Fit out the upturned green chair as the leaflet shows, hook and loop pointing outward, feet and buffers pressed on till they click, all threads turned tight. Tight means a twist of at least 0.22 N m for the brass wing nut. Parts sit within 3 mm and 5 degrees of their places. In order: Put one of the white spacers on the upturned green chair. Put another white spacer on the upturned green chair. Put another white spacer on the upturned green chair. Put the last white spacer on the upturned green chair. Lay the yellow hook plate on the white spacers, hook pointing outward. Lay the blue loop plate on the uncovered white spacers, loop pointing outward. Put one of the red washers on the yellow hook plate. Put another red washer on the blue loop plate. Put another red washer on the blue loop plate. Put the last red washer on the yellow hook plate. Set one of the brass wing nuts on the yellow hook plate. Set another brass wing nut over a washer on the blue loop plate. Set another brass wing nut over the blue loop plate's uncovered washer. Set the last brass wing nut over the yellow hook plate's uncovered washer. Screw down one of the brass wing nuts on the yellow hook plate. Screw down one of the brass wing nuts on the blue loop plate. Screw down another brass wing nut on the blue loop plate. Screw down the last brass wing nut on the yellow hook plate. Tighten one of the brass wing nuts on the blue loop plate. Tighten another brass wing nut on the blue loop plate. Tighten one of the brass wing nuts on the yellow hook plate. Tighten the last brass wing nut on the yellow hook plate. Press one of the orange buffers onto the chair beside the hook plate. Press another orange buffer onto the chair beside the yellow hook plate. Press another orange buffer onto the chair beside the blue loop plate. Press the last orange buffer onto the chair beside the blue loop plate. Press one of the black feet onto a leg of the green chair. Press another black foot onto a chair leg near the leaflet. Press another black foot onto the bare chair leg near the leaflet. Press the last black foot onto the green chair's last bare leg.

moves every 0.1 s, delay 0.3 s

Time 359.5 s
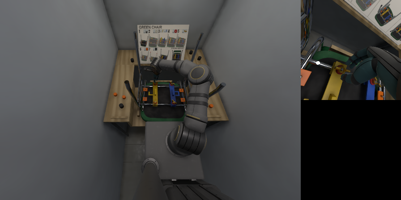C562 R510670390489594468535534587025t513521604i520558605m506558605e555585325 E500562

R500500500
hold
R500500500500501500500
R501503501501507500500
R501507501501514500500
R501512501501513500500
R500516500500510500500
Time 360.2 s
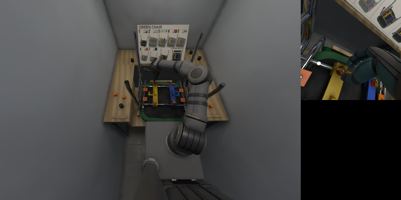C562 R510671390489594468534533588025t513521604i520558605m506558605e554586325 E500562

R501516500500508500500
R500514499500509500500
R501510499500514500500
R501506499500520499500
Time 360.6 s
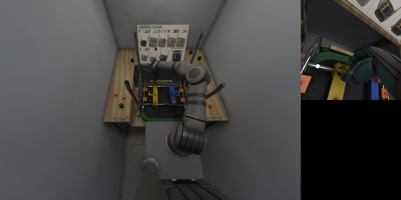C562 R510674391486595471544533584025t513521604i520558605m506558605e552587326 E500562

R502502500500523499500
R502501500500525499500
R502500500500525499500
R502500500500525499500
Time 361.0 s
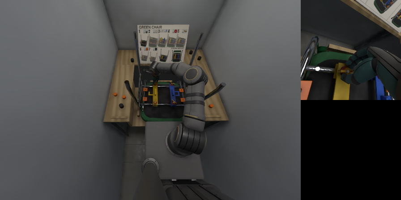C562 R510678390482594473555533577025t513521604i520558605m506558605e550589327 E500562

R502499499500525499500
R502499500500525499500t501500500
R502499499499525499500t502501500
R502499499499526499500t503501500
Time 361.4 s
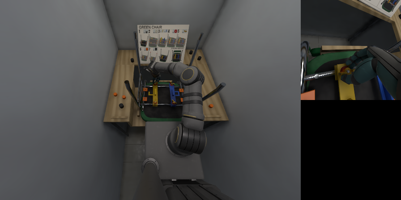C562 R510678391476595478574532559026t512520604i520558605m506558605e547590328 E500562

R502499499499526499500t504502500m499499500
R501500499500526499500
R501500499500525499500t505502500
R501499499500525499500t505503500m499498499
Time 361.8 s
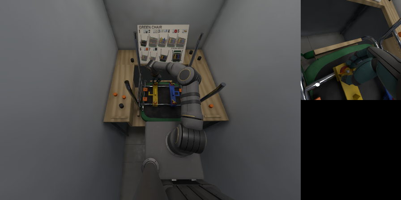C562 R511678391472595485588532537027t510519604i520558605m506559605e544592328 E500562

R502499499499526499500t506503500
R501499498499526499500m499497499
R501500498499526499500t507503500
R501499498500526499500
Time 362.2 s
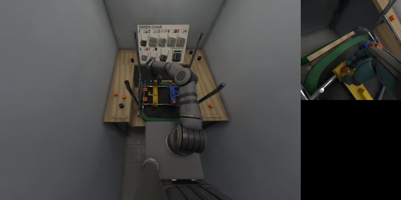C562 R511678391470595493595531511027t510519604i520558605m506559606e541594329 E500562

R501499498500526499500t508504500m499496499
R501499498500526499500
R501499498499526499500t508504499
R501499498499526500500t509504499m499495499
